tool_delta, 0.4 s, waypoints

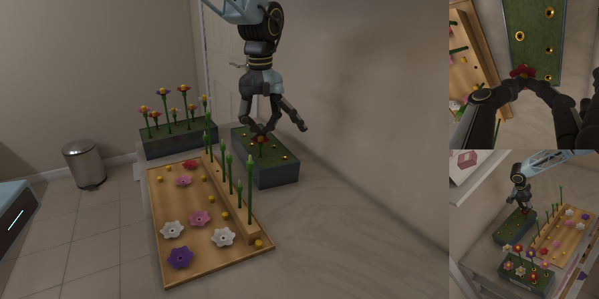R 89 312 630, 3 100 1, 99 -3 12, 0, tips 0 -9 175, 30 115 164, 0 10 178, -30 115 164. Camera 479, -3 51 86, 100 5 0

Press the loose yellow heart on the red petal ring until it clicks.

R500501492500500501500t500502499i500502499m500494498r500502499
